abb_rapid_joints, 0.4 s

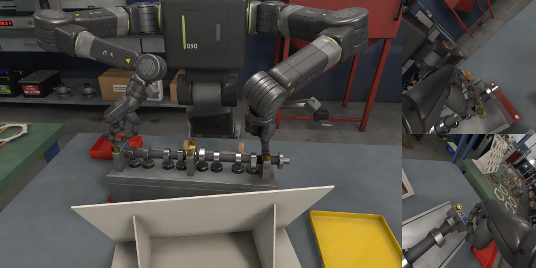R joints 95 34 -108 116 65 -105 146, 421 -189 159, 1 1 -100, 44 -90 0, 3, tips 11 34 107, 19 58 109, 7 45 63, -10 42 57, -22 41 52. L joints 94 32 -108 80 121 -102 -138, 414 199 159, -1 -1 -100, 100 -8 0, 3, tips 21 -34 107, 18 -58 109, 6 -45 63, -10 -42 56, -22 -42 51. Torso joints 343. Base. Camera 1079 127 582, -86 -12 -50, -13 99 -2
T_ROB_R: MoveAbsJ [94.6,33.7,-107.8,115.7,65.2,-105.1,146.0], vmax, fine, tool0;
T_ROB_R: g_MoveTo 2.5;
T_ROB_R: Set_thumb [10.9,33.9,106.5];
T_ROB_R: Set_index [19.1,57.8,108.8];
T_ROB_R: Set_middle [6.5,45.0,63.3];
T_ROB_R: Set_ring [-10.1,42.1,56.6];
T_ROB_R: Set_little [-21.7,41.0,51.6];
T_ROB_L: MoveAbsJ [93.9,31.5,-107.9,80.1,120.8,-102.1,-137.9], vmax, fine, tool0;
T_ROB_L: g_MoveTo 2.6;
T_ROB_L: Set_thumb [20.5,-33.7,106.5];
T_ROB_L: Set_index [18.2,-58.1,108.8];
T_ROB_L: Set_middle [6.2,-44.5,63.0];
T_ROB_L: Set_ring [-10.0,-42.3,56.0];
T_ROB_L: Set_little [-21.9,-41.8,51.2];
Set_torso [342.8];
Set_base [0.0,0.0,0.0];

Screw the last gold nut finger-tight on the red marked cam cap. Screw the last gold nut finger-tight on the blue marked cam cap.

T_ROB_R: MoveAbsJ [97.2,31.4,-110.4,113.4,71.5,-105.5,152.7], vmax, fine, tool0;
T_ROB_R: g_MoveTo 0.0;
T_ROB_R: Set_thumb [20.6,52.8,95.6];
T_ROB_R: Set_index [22.3,39.7,96.1];
T_ROB_R: Set_middle [6.5,45.0,62.3];
T_ROB_R: Set_ring [-10.1,43.1,55.6];
T_ROB_R: Set_little [-21.6,41.9,50.6];
T_ROB_L: MoveAbsJ [94.6,30.6,-108.4,81.5,118.1,-103.7,-142.3], vmax, fine, tool0;
T_ROB_L: g_MoveTo 0.6;
T_ROB_L: Set_thumb [19.5,-51.1,96.6];
T_ROB_L: Set_index [22.4,-40.6,96.6];
T_ROB_L: Set_middle [6.3,-44.6,63.0];
T_ROB_L: Set_ring [-10.5,-41.8,56.5];
T_ROB_L: Set_little [-21.5,-41.8,51.2];
Set_torso [340.5];
